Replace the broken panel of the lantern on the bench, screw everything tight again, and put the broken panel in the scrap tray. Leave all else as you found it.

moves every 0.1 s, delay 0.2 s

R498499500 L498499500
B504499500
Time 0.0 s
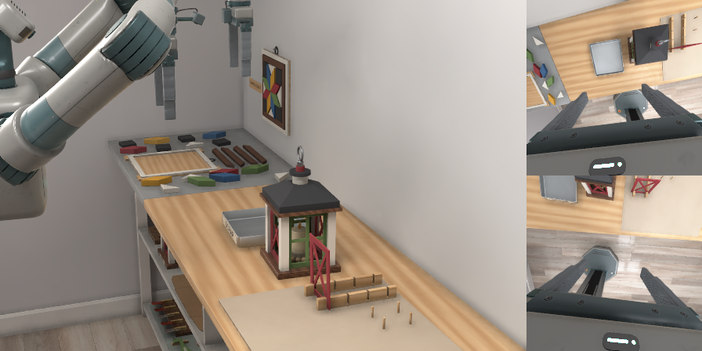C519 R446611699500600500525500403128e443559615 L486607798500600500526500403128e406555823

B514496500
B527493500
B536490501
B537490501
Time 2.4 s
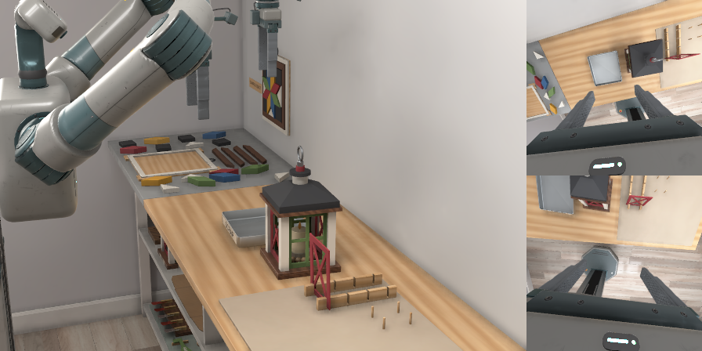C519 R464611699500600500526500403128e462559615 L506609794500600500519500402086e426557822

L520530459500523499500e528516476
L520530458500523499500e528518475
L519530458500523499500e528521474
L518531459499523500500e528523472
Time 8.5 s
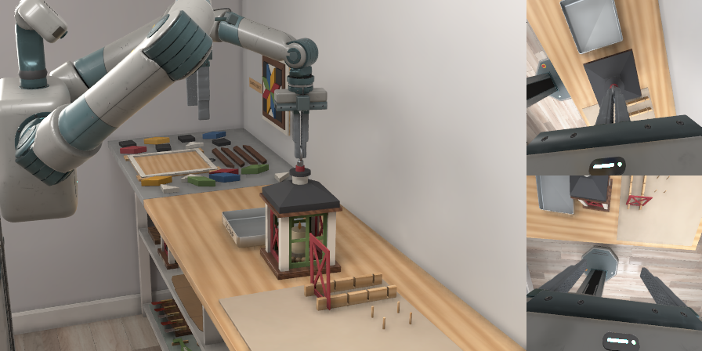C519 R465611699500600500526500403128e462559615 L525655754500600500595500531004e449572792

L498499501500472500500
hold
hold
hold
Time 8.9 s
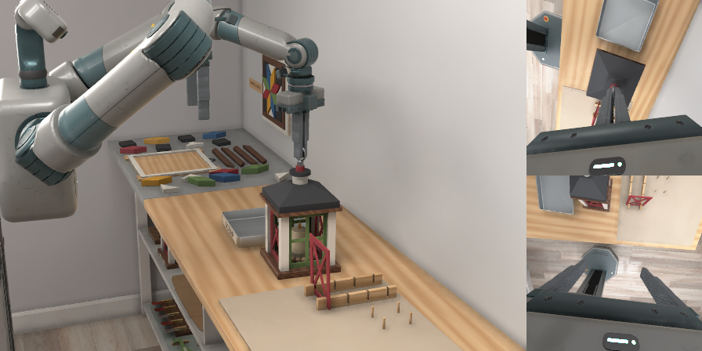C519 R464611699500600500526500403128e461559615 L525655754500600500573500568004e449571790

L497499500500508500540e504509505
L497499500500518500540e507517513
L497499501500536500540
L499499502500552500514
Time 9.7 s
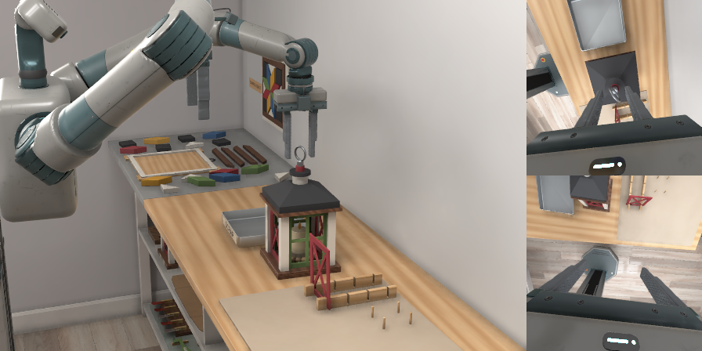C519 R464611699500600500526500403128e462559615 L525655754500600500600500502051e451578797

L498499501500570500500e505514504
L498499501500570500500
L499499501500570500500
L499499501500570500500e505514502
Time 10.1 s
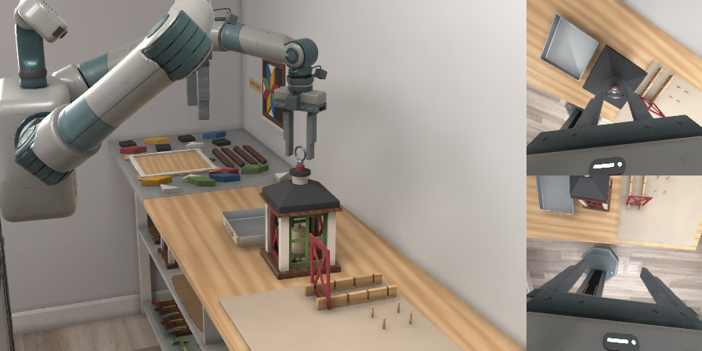C519 R464611699500600500526500403128e461559615 L525655754500600500571500429051e452582800

L499499501500570500500
L498499501500570500500
L498500500500570500500e505512500
L498499501500569500500
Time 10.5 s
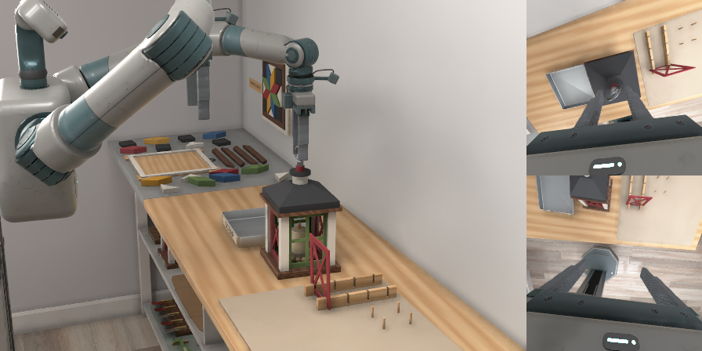C519 R464611699500600500526500403128e461559615 L525655754500600500497500400051e453587801

L498499501500569500500
L498499501500570500500e504513501
L498499501500570500500
L499499501500570499500e504509499
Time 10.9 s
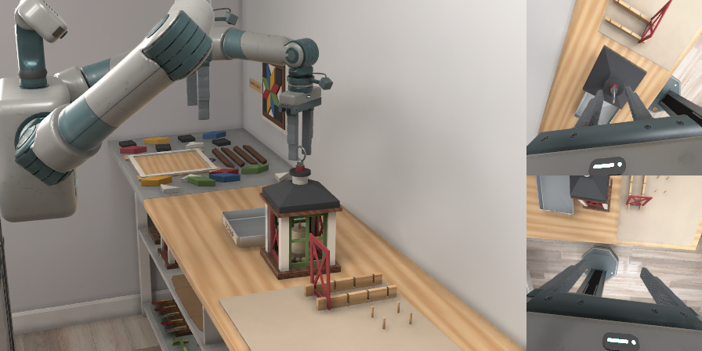C519 R464611699500600500526500403128e462559615 L525655754500600500426500433051e454590803

L498500500500570499500
L498499500500570499500
L498499500500569500500e501504498
L499499501500568500500
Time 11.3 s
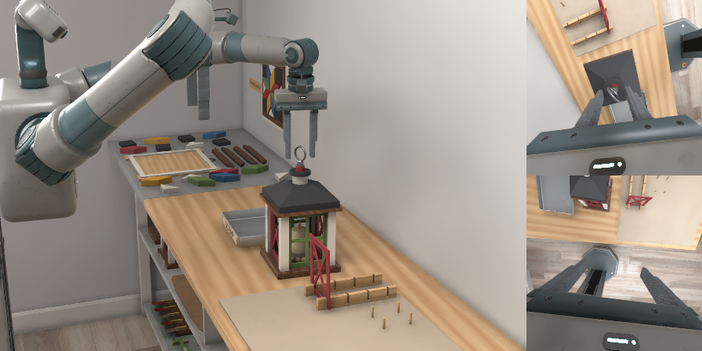C519 R464611699500600500526500403128e462559615 L525655754500600500400500507051e455593803

L499499501500568500500e501502497
L498499501500568500500
L498499501500569500500
L498499501500569500500e503509498
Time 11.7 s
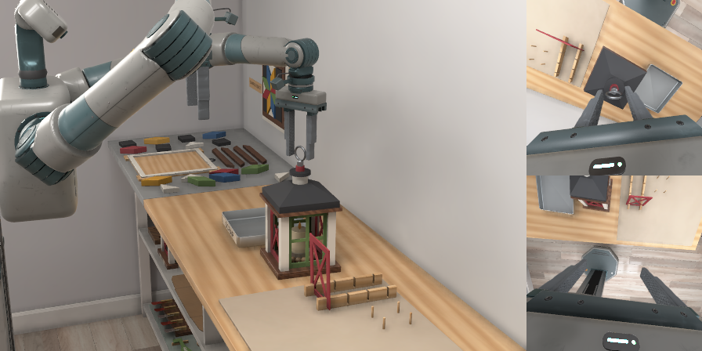C519 R464611699500600500526500403128e462559615 L525655754500600500435500576051e455594803

L499499501500570499500
L498499501500567499500
L498499500500543500500
L498499501500511500460e501501497
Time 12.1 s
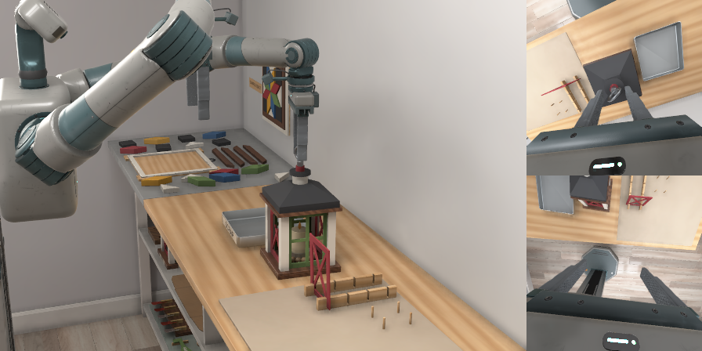C519 R464611699500600500526500403128e462559615 L525655754500600500518500598051e456596804

L499499500500475500460
L499499501500450500460
L498499500499436500481e500495497
L498499500500430500500
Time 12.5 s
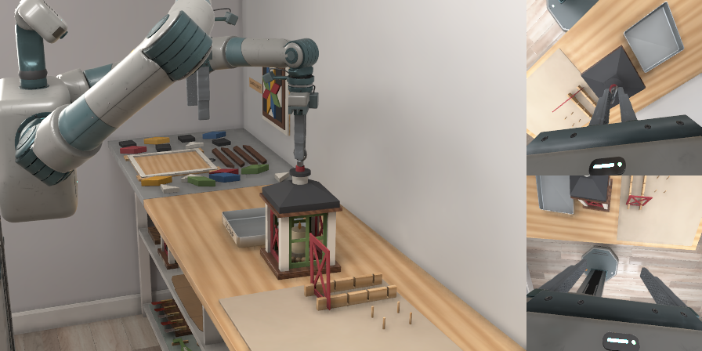C519 R464611699500600500526500403128e461559615 L525655754500600500501500600009e456596804

L498499501500429500500
L498499501500428500500e499493496
L498499501500428500500
L498499501500428500500
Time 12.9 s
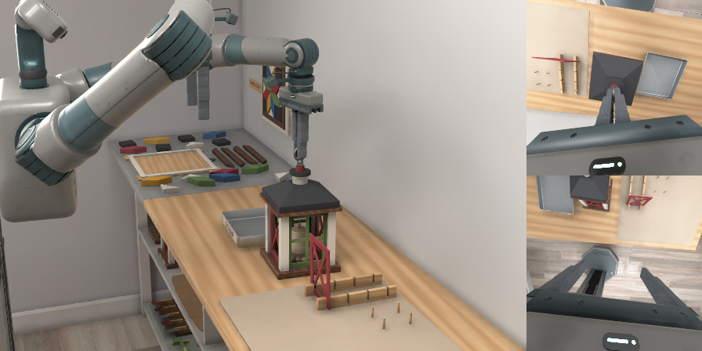C519 R464611699500600500526500403128e461559615 L525655754500600500428500569004e455594803

L498499501500428500500e499492495
L498499501500428500500
L498499501500428500500
L498499501500428500500e499492494
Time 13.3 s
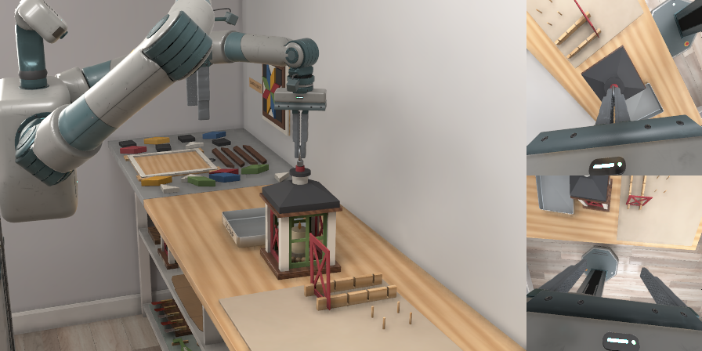C519 R464611699500600500526500403128e461559615 L525655754500600500400500494004e454590803

L497499501500428500500
L497499501500428500500
L497499501500429500500e499493494
L497499501500429500500
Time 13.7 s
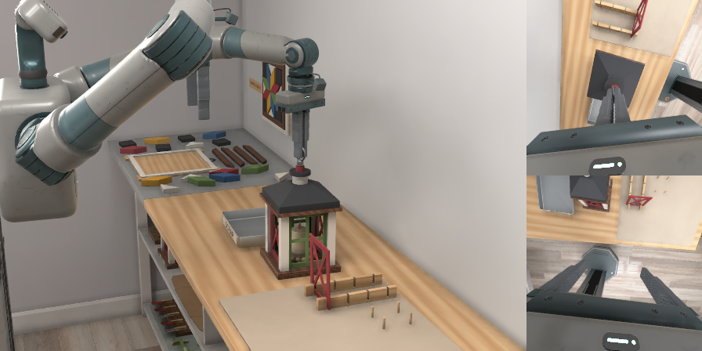C519 R465611699500600500526500403128e461559615 L525655754500600500438500422004e454587802

L497499501500429500500e499491492
L497499501500428500500
L497499501500428500500e499490491
L497499501500428500500
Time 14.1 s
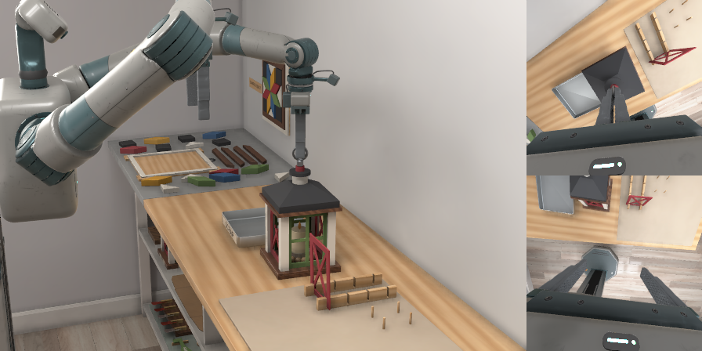C519 R464611699500600500526500403128e461559615 L525655754500600500525500403004e453584800

L497499500500428500500e498490489
L497499500500428500500
L497499500500428500500e498490488
L497499500500429500500
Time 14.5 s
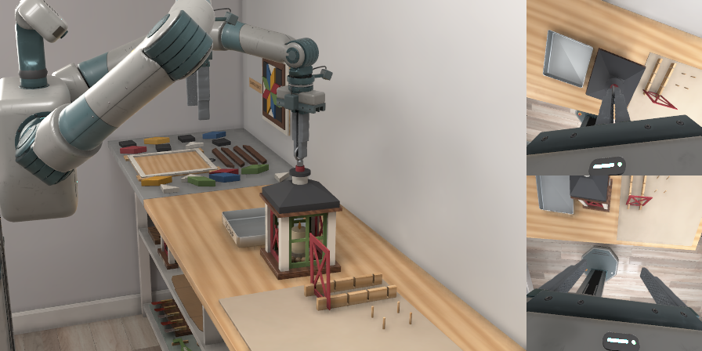C519 R464611699500600500526500403128e462559615 L525655755500600500583500444004e452580798

L497499500500429500500e498489487
L498499500500429500500
L498499500500428500500e497489485
L498499500500431500500
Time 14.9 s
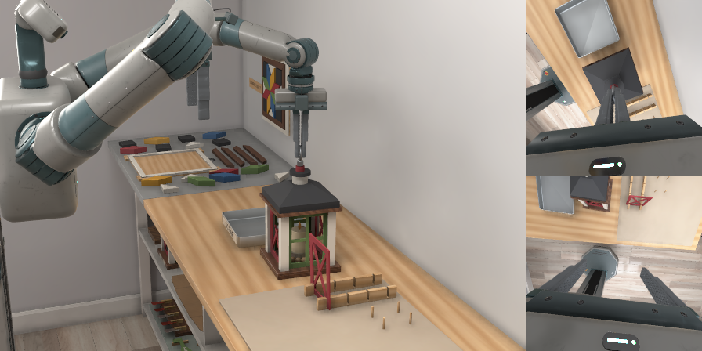C519 R464611699500600500526500403128e462559615 L525655755500600500597500523004e450575794

L498499500500449500500
L498499500500471500500
hold
hold
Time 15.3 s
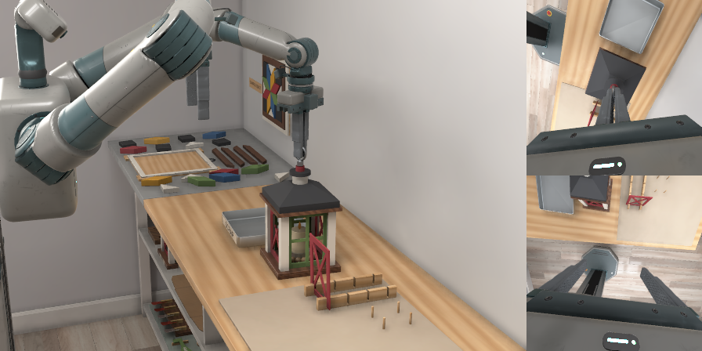C519 R464611699500600500526500403128e462559615 L525655754500600500564500577004e449572791

hold
hold
L498499500500509500540
L498499500500519500540
L498499500500538500540
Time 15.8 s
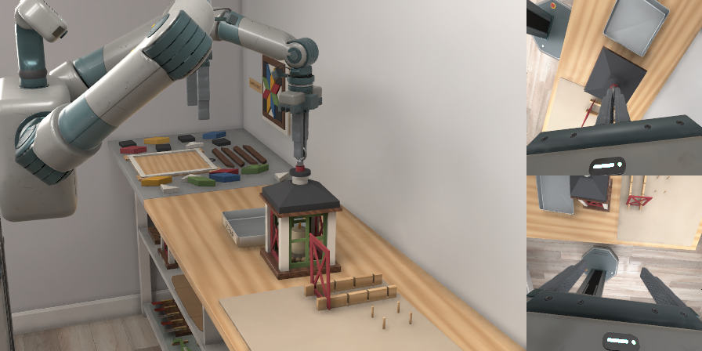C519 R464611699500600500526500403128e462559615 L525655754500600500563500577006e449572791

L498499501500554500514
L499499502500566500500
L499500502500570500500
L499499502500571500500
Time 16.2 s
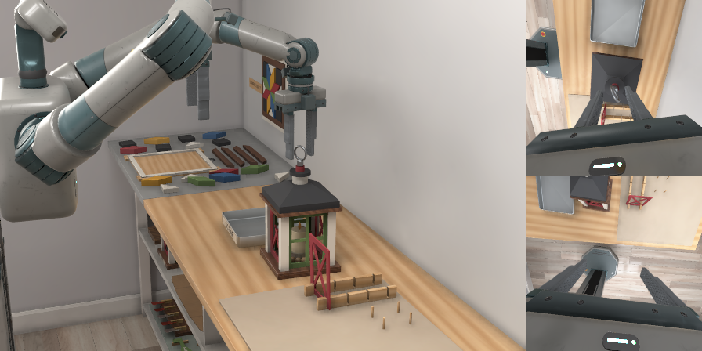C519 R464611699500600500526500403128e462559615 L525655754500600500594500534052e451576795

L498499501500572500500e505517508
L498499500500572500500
L498499501500572500500e504514505
L498499501500572500500
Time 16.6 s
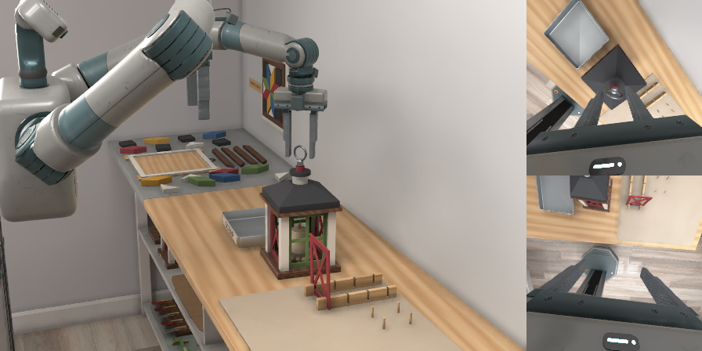C519 R464611699500600500526500403128e462559615 L525655754500600500589500454052e452581798

L498499501500572500500e505514503
L498500501500572500500
L499499501500572500500e505513501
L498499501500572500500
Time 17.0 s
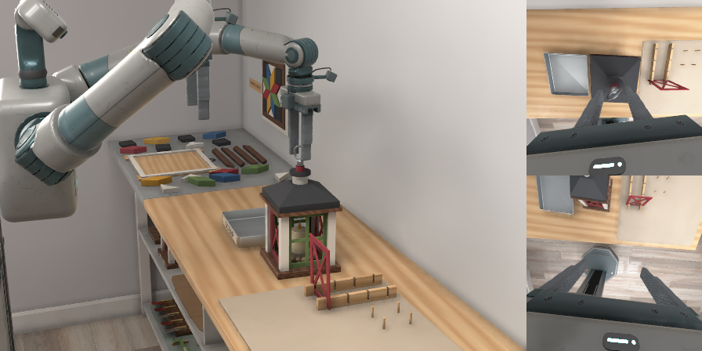C519 R464611699500600500526500403128e462559615 L525655754500600500525500403052e453585801

L499499501500572500500
L498499501500571500500e504511500
L499500500500571500500
L498499500500572500500
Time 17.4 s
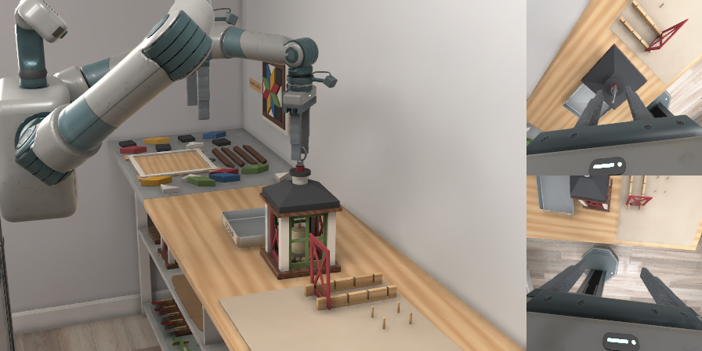C519 R464611699500600500526500403128e462559615 L525655754500600500446500416052e454589802

L498499500500572500500e503511500
L498499501500572500500
L498499501500572500500
L499499501500571499500e502506499
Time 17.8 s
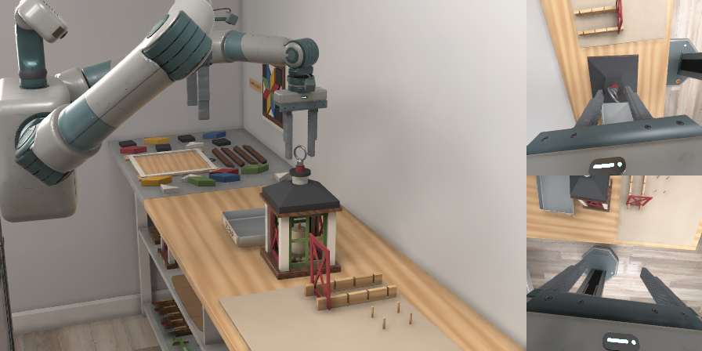C519 R464611699500600500526500403128e461559615 L525655754500600500401500483052e455592803

L499499501500570499500
L499499501500570499500e502503498
L498499501500571500500
L498499500500571500500e502505498
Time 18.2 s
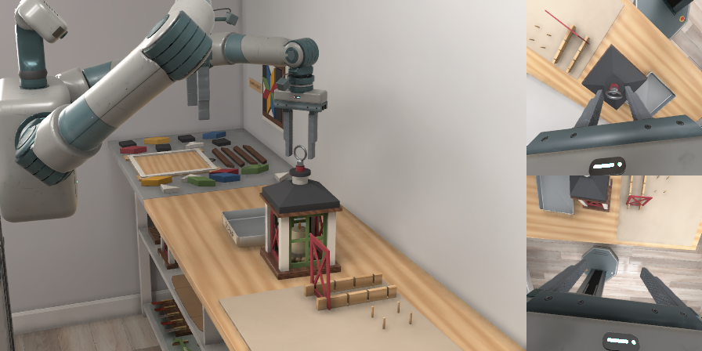C519 R464611699500600500526500403128e461559615 L525655754500600500420500560052e455594803

L498499500500572500500
L498499501500572500500
L498499501500569500500e503509498
L498499501500544500500
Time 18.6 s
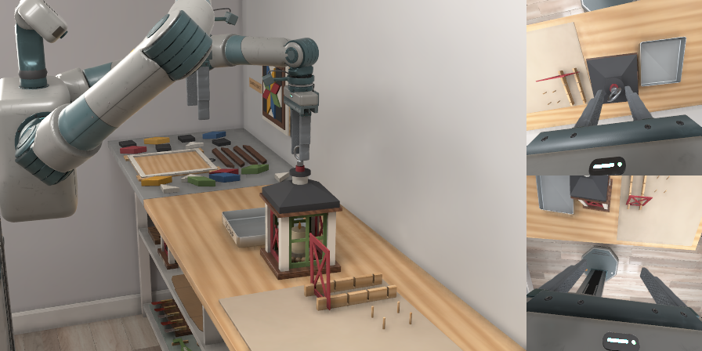C519 R464611699500600500526500403128e462559615 L525655754500600500491500600052e456596804

L499499501500512500460
L499499500500475500460
L498499500500450500460e500498497
L498499500500435499478
